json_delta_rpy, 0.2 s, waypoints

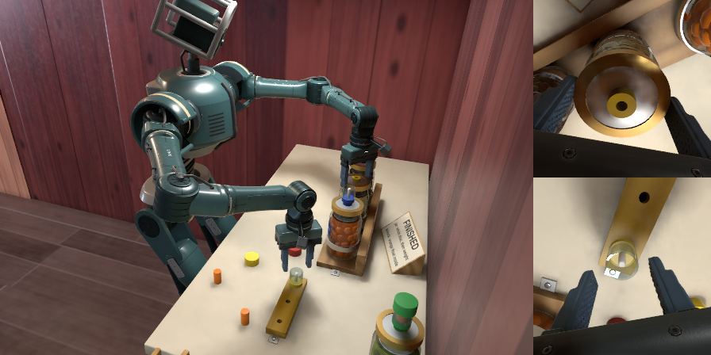R 452 -269 87, 1 1 -100, -83 -56 -1, 54. L 543 71 188, 0 0 -100, -63 -78 0, 89. Base. Camera 653 -1095 791, -29 83 -47, 94 34 2

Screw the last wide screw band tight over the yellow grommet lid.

{"right": {"position": {"x": 0.3, "y": 0.1, "z": -0.2}}, "left": {"position": {"x": 0.0, "y": 0.0, "z": -3.0}, "grip": 0.95}}
